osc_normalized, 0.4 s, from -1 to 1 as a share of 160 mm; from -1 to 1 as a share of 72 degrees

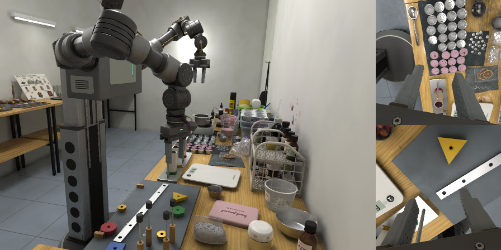R 504 -265 141, 0 0 -100, -33 -94 0, 56. L 399 351 370, 0 0 -100, 98 -18 0, 40. Base. Camera 803 -1037 461, -31 92 -24, 95 32 4

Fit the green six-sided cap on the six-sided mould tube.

[0.220, -0.452, -0.242, -0.002, -0.001, 0.024, -0.02, 0.000, 0.000, 0.000, 0.000, 0.000, 0.000, 0.28, 0.000, 0.000, 0.000]
